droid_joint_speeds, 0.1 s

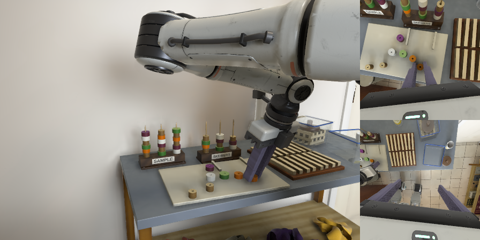R joints 126 31 -99 96 -59 97 -116, 422 -127 299, 0 0 -100, 0 -100 0, 128. L joints 92 44 -109 122 62 -81 109, 438 204 25, 31 15 -94, 43 -90 -1, 22. Torso joints 284. Base. Camera -153 477 343, 96 -13 -26, -14 -99 -1

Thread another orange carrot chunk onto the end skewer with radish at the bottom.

[0.00, 0.00, 0.00, 0.00, 0.00, 0.00, 0.00, 0.00, 0.06, 0.02, 0.05, 0.04, 0.09, -0.05, -0.03, 0.89, 0.001, 0.000, 0.000, 0.00]
